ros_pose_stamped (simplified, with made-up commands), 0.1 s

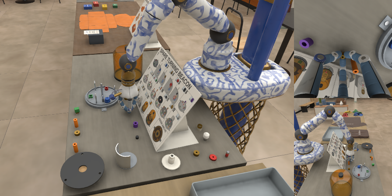R 508 70 25, 0 0 -100, 0 -100 0, 8, tips 0 -12 146, 9 6 146, -11 6 146. Base. Camera 635 894 722, -20 -77 -60, -97 23 4
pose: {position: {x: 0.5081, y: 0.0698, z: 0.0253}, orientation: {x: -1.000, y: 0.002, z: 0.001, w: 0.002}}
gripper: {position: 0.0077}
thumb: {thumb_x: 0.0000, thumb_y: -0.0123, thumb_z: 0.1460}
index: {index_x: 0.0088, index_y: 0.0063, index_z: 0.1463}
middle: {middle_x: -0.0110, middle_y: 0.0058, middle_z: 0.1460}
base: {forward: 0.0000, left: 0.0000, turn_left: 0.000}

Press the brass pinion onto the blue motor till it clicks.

pose: {position: {x: 0.5106, y: 0.0666, z: 0.0563}, orientation: {x: -1.000, y: -0.002, z: 0.003, w: 0.002}}
gripper: {position: 0.0000}
thumb: {thumb_x: 0.0000, thumb_y: -0.0061, thumb_z: 0.1430}
index: {index_x: 0.0029, index_y: 0.0012, index_z: 0.1423}
middle: {middle_x: -0.0037, middle_y: 0.0020, middle_z: 0.1420}
base: {forward: -0.0001, left: -0.0001, turn_left: 0.000}
